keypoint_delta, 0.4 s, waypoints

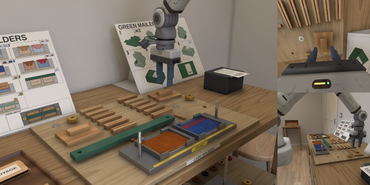R 89 295 968, 0 100 0, -59 0 81, 44. Base. Camera 1191, -1 33 94, 100 2 0

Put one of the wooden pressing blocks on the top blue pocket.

R498535501499501499503501501 B500500500
